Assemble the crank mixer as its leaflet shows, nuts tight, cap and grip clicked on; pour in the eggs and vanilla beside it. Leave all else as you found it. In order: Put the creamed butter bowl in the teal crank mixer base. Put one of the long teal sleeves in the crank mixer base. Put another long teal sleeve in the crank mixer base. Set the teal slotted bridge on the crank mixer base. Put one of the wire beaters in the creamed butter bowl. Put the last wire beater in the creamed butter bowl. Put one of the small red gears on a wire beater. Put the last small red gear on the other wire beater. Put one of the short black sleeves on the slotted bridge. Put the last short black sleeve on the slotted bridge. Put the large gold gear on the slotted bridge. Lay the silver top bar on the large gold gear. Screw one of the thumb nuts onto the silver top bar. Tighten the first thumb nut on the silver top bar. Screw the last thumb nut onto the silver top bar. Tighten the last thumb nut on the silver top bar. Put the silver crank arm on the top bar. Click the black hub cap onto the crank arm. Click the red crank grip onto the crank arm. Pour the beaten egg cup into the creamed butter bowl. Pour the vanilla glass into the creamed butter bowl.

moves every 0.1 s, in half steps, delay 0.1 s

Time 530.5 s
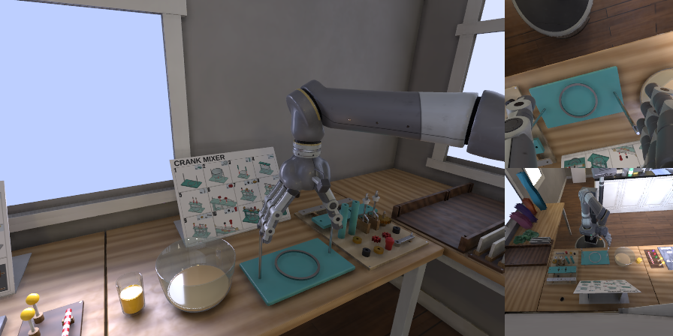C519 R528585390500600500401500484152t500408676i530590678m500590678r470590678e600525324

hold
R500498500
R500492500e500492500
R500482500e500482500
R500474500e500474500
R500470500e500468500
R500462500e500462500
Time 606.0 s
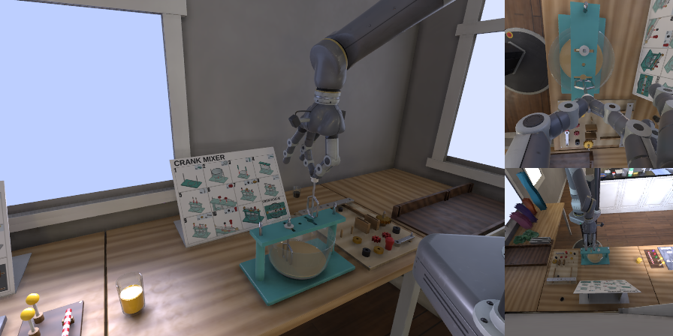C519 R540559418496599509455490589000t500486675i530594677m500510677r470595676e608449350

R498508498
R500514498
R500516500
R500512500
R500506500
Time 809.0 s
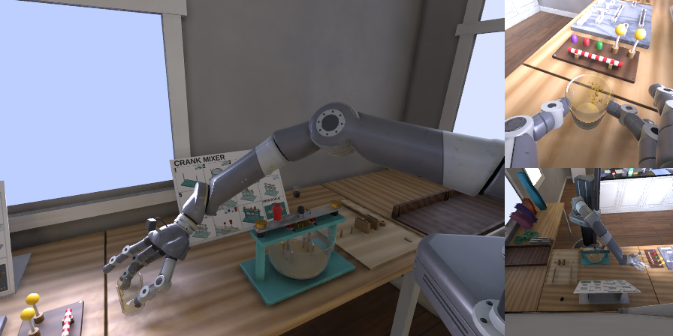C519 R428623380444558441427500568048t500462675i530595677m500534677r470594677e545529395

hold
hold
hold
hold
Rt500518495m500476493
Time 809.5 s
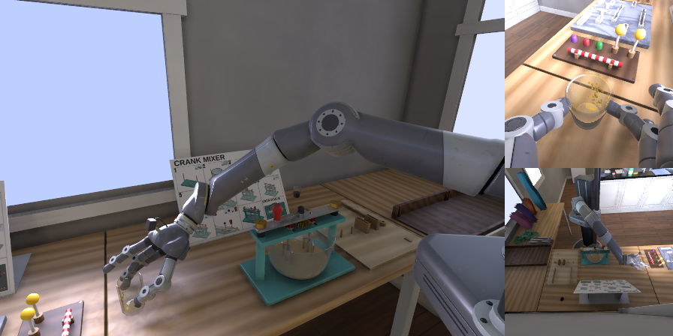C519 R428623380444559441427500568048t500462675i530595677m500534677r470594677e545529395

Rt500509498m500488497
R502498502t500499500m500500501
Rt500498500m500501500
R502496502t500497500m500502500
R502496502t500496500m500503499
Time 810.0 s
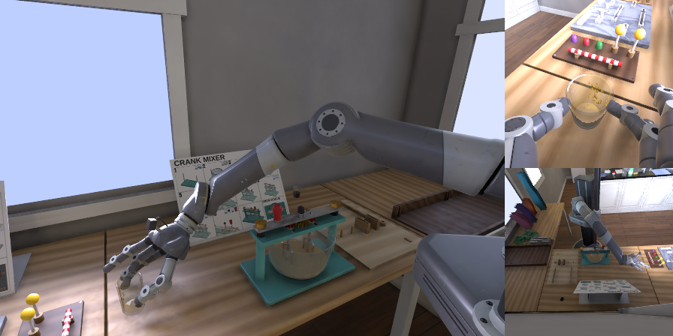C519 R428623381444559441427500568052t500461676i530595677m500536678r470594677e545528396

R504496504t500491500i500510495m500509500r500510495
R513488513t500490500i500517491m500511500r500517491
R522478522t500493500i500519489r500523486
R531466533i500516489r500519487
R537456539i500512491r500511492
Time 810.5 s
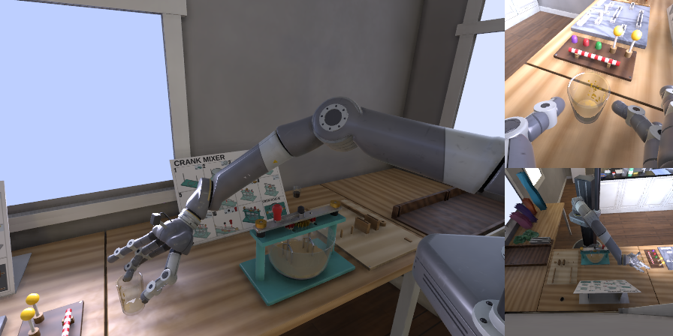C519 R430620384444559441427500569071t500451676i530610669m500546678r470611668e547525397

R537448539i500509492r500506494
R535440537500500498500i500506495r500504496
R544432546500510498500i500503497e543428506
R559426559500520500500i500505496
R570430570500524500500i500503497
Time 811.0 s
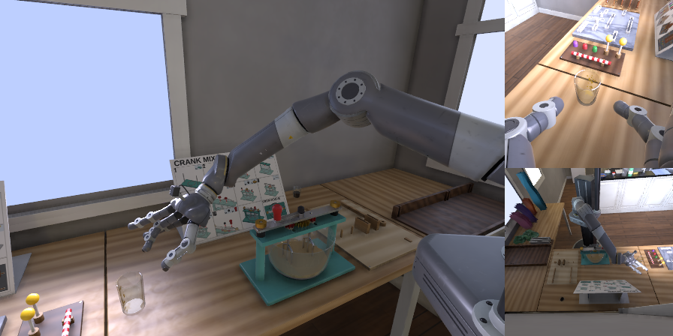C519 R441605395442559444430500571074t500451676i530622659m500548678r470623658e557510401

R573438574498524500500i500502498
R573446576498524500500
R575450578500524498500
R579454581500524498500
R577460582500524500500
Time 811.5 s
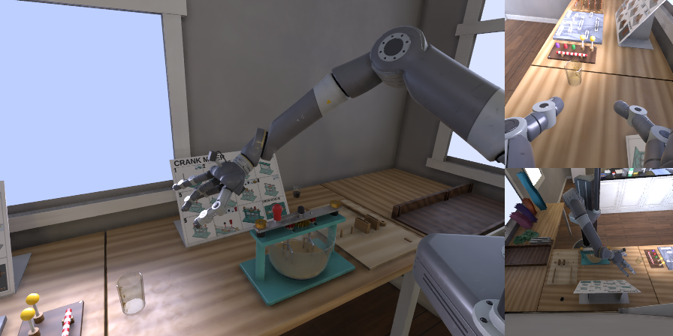C519 R461588416430559460450500587074t500451676i530625657m500548678r470624657e579489403

R577466582500526500500
R579470581498526500500
R581472583498524500500
R582476585500524500500e543474488
R580478585500526500500
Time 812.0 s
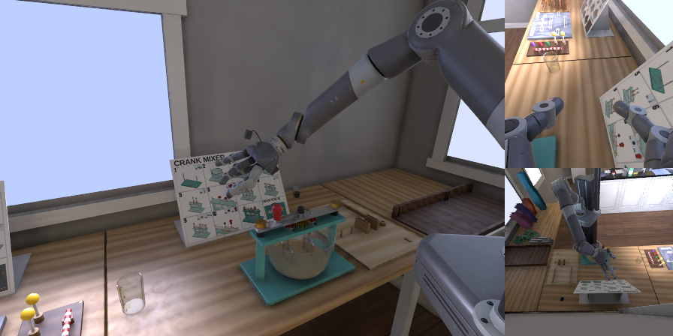C519 R486578443422559480475500597074t500451676i530625657m500548678r470624657e599477401

R579482583500526500500
R582486587500526500500
R582488587500526500500
R580492585500524500500
R582496587500526500500
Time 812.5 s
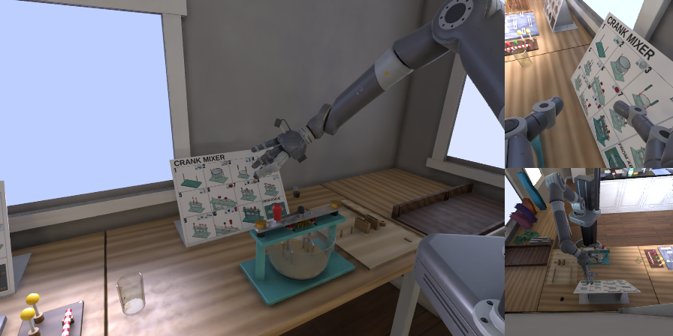C519 R506573465419559498498500600074t500451676i530625657m500548678r470624657e607474400

R582502587500526500500
R582504585500526500500
R580508585502526500500
R580514585502526500500
R580522585500528500500
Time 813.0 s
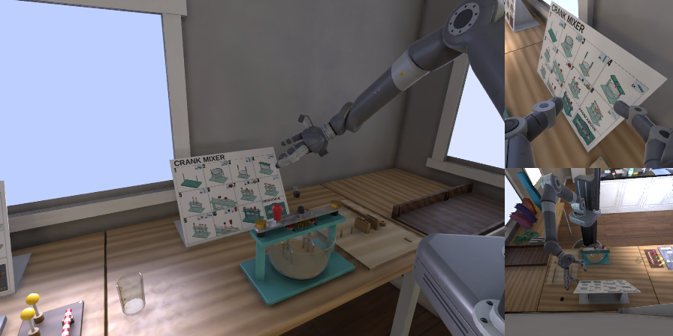C519 R529574489421559518523500597074t500450676i530625657m500548678r470624657e615476402

R577530584500528500500
R575538582502526500500
R575548580502526500500
R569560574500528500500
R562574567500528500500
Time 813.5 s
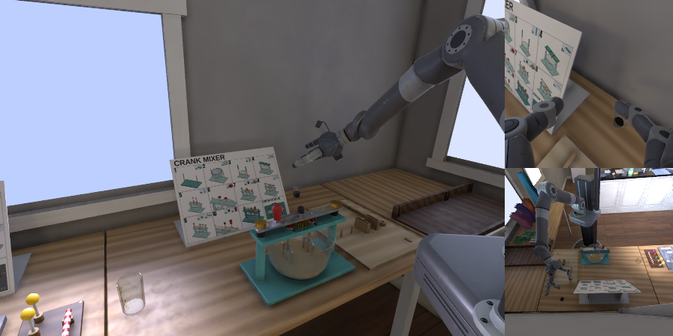C519 R551583513428559537546500589074t500450676i530625657m500548678r470624657e621485410

R549586554502524500500
R538594541502520498500e515562535
R524586526502514498500e511558529
R509570511
R502546504
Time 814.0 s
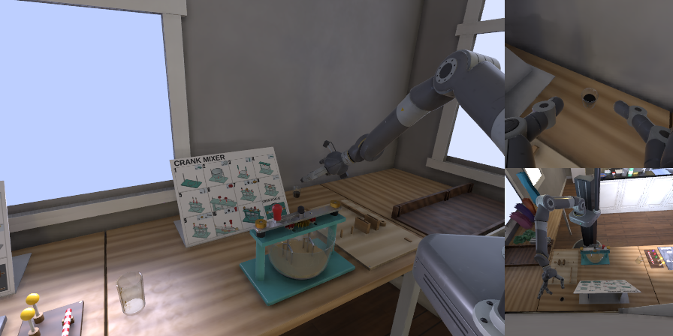C519 R564606527437559550562500578074t500450676i530625657m500548678r470624657e626501419

R500524502
R500514500500500500500
R500510500
hold
hold
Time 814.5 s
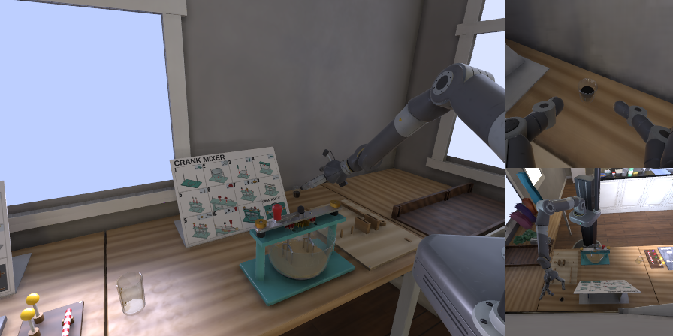C519 R565614528437559551563500578074t500450676i530625657m500548678r470624657e627508422

hold
R487512507t500505500m500492500
R473524518m500490500
R466534525t500505500m500495500
R464534527t500505500m500496500
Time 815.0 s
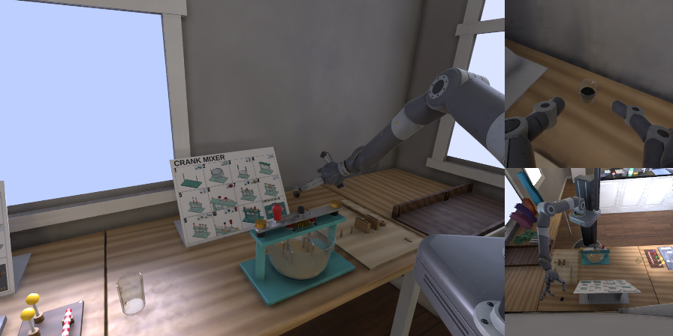C519 R561618531437559550563500578063t500454676i530625657m500541678r470624657e623514424

R468530525t500505500
R474524520t500505500
R481514514t500504500i500498501m500493499r500499501
R489508509t500502500i500500499m500499500r500501500
R494504505t500506499i500498502m500491498r500498502
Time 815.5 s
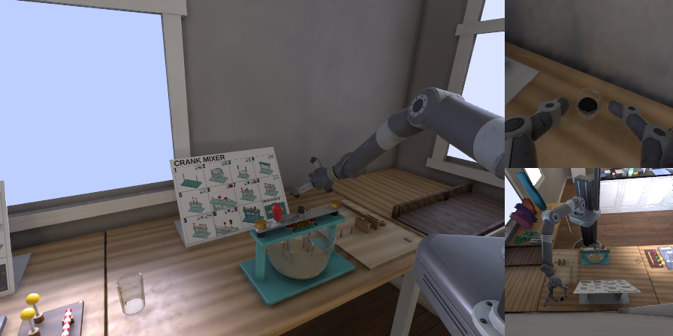C519 R554625536437559550563500578053t500460676i530623658m500536678r470624657e617522427

R496504502t500501500i500502499m500502500r500500499
Rt500499500m500503501r500501499
Rr500505496
hold
Rr500502498
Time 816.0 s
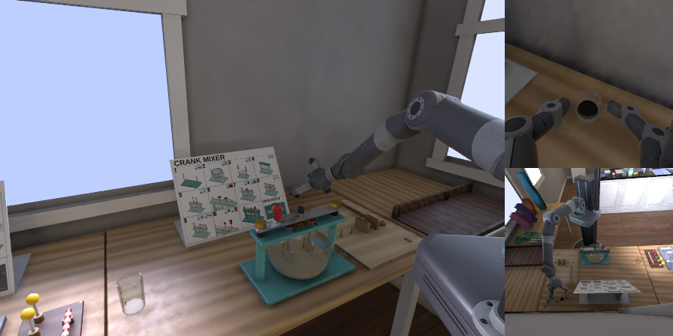C519 R553625537437559551563500578053t500461675i530625657m500537678r470624658e616523427

Rt500504500m500496500
Rm500495500
Rm500495500
Rt500504500m500495500
Rt500504500m500495500
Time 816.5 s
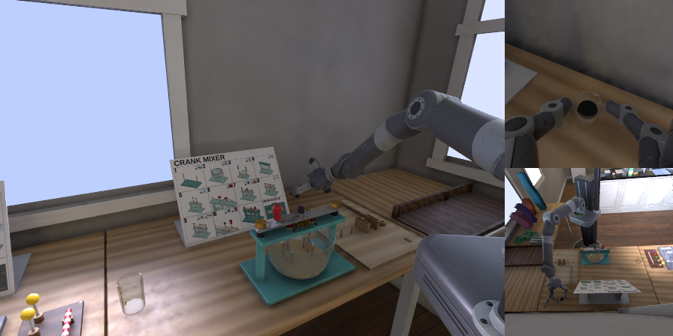C519 R553625537437559551563500578046t500464676i530625657m500533678r470625657e617523427

Rt500504500m500495500
Rt500504500m500495500
Rt500504500m500495500
Rt500501500m500497499
Rt500504499i500498502m500492497r500497503
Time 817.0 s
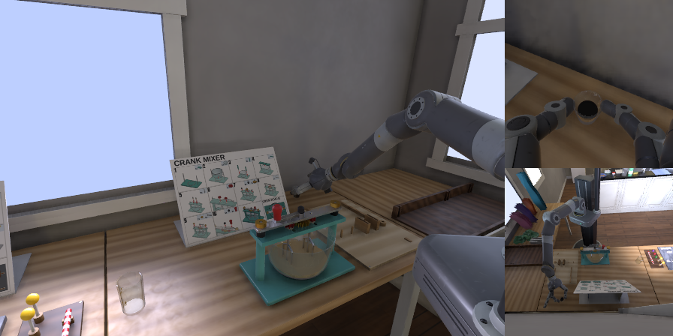C519 R553625537437559551563500578036t500468676i530625657m500527679r470625657e617523427

Rt500508498i500493506m500487496r500493506
Rt500509497i500491508m500486495r500493506
R500498500t500510497i500492507m500486495r500492506
R500488500i500492506m500486496r500492506
R500476498i500492506r500492506
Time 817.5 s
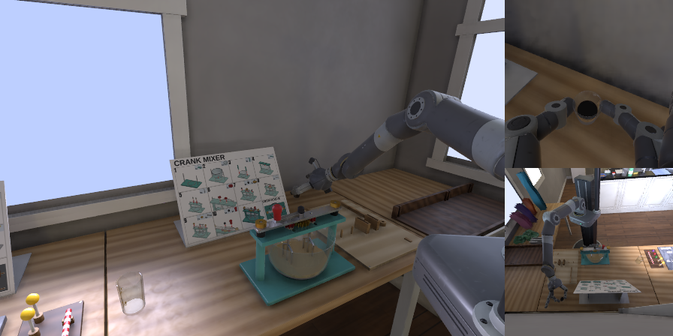C519 R553625537437559551563500578034t500469675i530617664m500525678r470617663e616523427

R499468490r500492505
R496464478500498500500i500498501r500492505
R492458458500486500500r500493504
R491456437500474500500r500493504
R489454423498462500500i500497502r500494503
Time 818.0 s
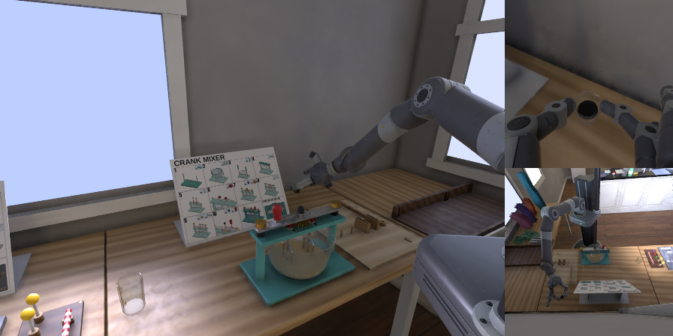C519 R552616532435559548559499581034t500469675i530608670m500526678r470605671e618513424

R487452415498454500500i500495503r500495502
R484452409498452500500
R484452407496450498500i500498501r500496502
R484454409494450497500i500498501r500496502
R482456409494450495500
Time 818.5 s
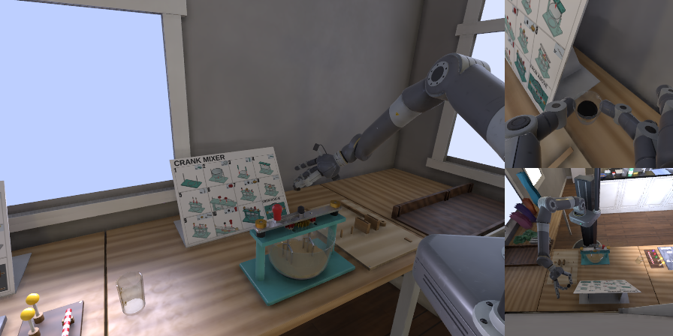C519 R548603507422560519523499597033t500469675i530603673m500526678r470598675e621501419

R480456407494450495500
R480456409493450493500i500498501
R480460411495450488500e465476487
R480462411495450486500
R480464411494452482500
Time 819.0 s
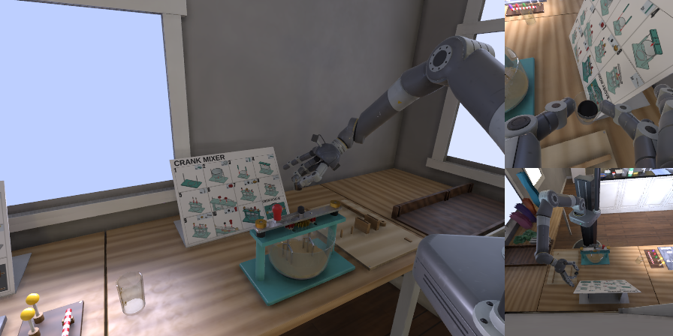C519 R542590479428566478474504596034t500469675i530601674m500526678r470594677e614490413

R480466413496454480500
R479468416498454478500i500498500
R479472416498456476500
R479476420502458474500i500498501
R479480420504458474500i500496502
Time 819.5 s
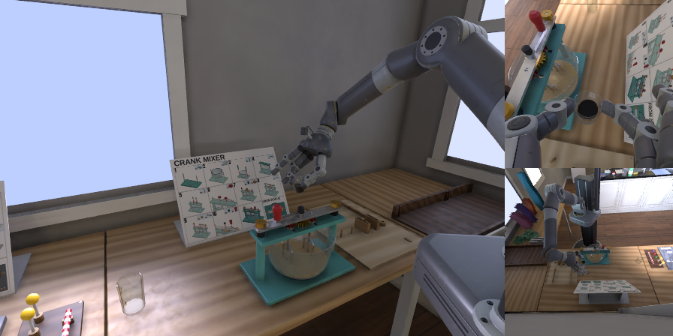C519 R537582455457577453439514578034t500469675i530598675m500526678r470594677e602482406

R479486421506460471500
R482496425508462473500
R487510439506474481500
R490520455503488490500
R496520476
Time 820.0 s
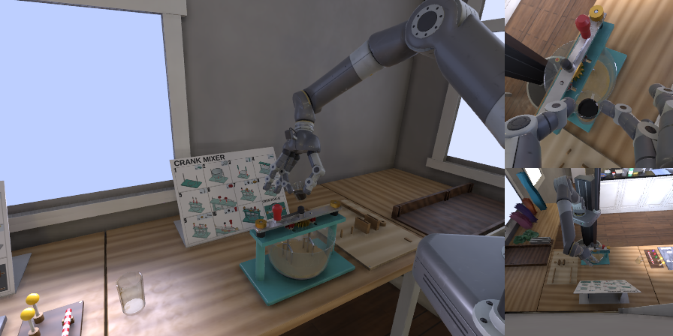C519 R533582435489586450422524558034t500469675i530595676m500526678r470594677e591477398

R499516490
R500510498
R500506498
hold
hold
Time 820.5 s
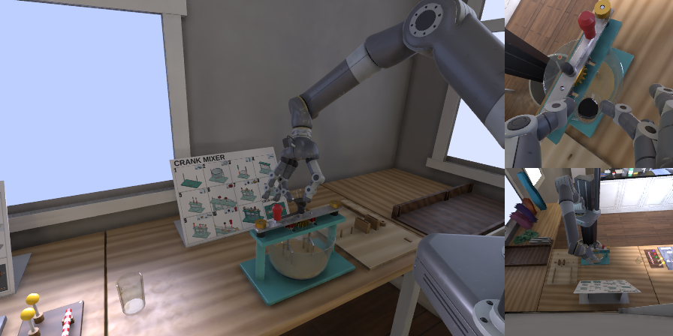C519 R533585433491586450422525557034t500469675i530595676m500526678r470594677e590477398

hold
hold
hold
hold
hold
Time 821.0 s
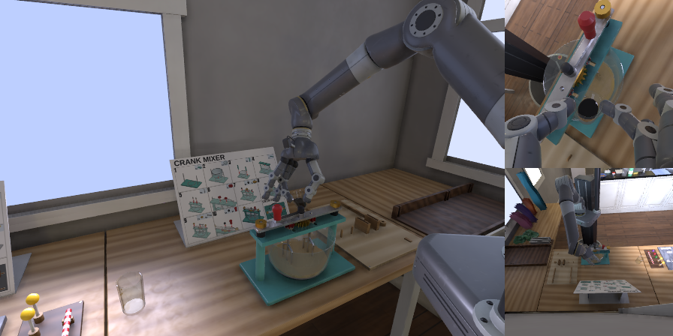C519 R533585433491586450422525557034t500469675i530595676m500526678r470594677e590477398

hold
R500500500503500492500
R498502500509500483500
R496504498512500477500
R496504496514500473500
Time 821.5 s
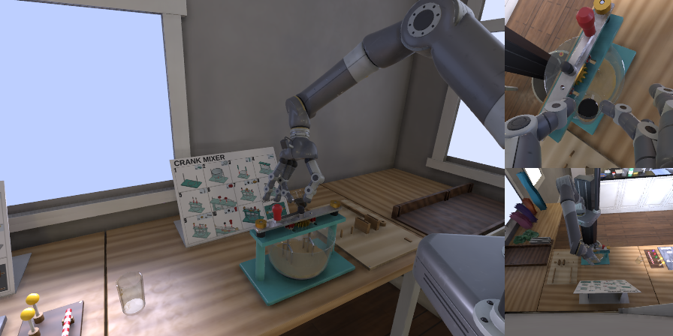C519 R533585433496588453424528558034t500469675i530595676m500526678r470594677e588477397

R494504497516500473500
R494504497516500473500
R496504496514500473500
R494506499512498475500
R494506499514498475500
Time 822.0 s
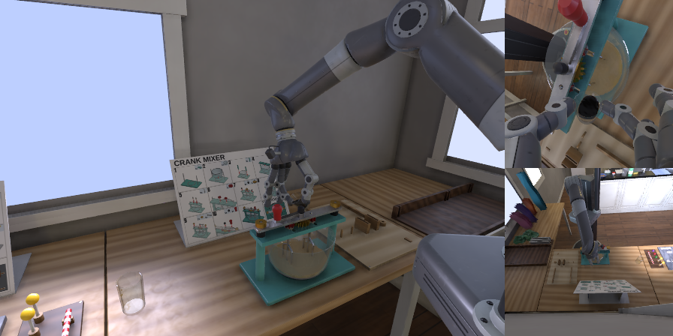C519 R532587432519591464433539563034t500469675i530595676m500526678r470594677e577478392

R494506497514500475500
R494504497512500477500
R496504496512498477500
R496504496512498475500
R494504495512500475500
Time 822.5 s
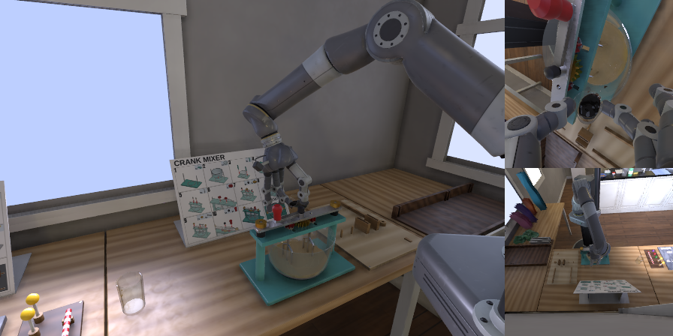C519 R531588432540588476443545568034t500469675i530595676m500526678r470594677e566482388

R492504495512500477500
R494504495512500477500
R494504497512498475500
R494504497512498475500
R494504495512500475500
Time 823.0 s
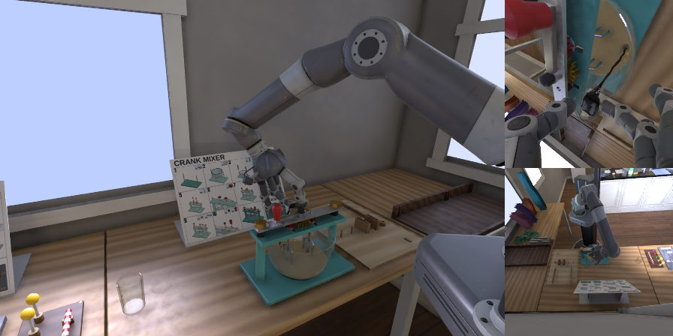C519 R529589431560579485454549574034t500469675i530595676m500526678r470594677e555490384

R494504495514500475500
R492506497514500477500
R494504497512500477500
R496504496510498475500
R494504497510498475500
